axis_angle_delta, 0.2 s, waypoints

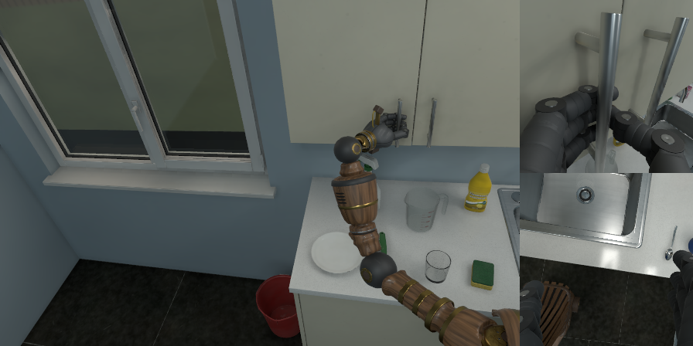R 420 -372 1252, 41 1 -91, 22 -97 9, 126, tips 0 -75 145, 23 74 147, 0 74 147, -23 74 147. L 684 448 1467, 77 -63 -15, -63 -77 -1, 0, tips 0 3 140, 23 2 141, 0 -7 145, -23 -4 144. Camera -411 510 2221, 72 28 -64, 23 -96 -15

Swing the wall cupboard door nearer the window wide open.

right position: 0.0 0.2 0.1; rotation: -0.66 -0.56 0.50 0.1
left position: -1.7 0.5 0.0; rotation: -0.16 0.18 -0.97 2.1; thumb: 0.0 -1.7 -1.0; index: 0.0 0.2 0.0; middle: 0.0 1.3 -0.6; ring: 0.0 1.1 -0.5
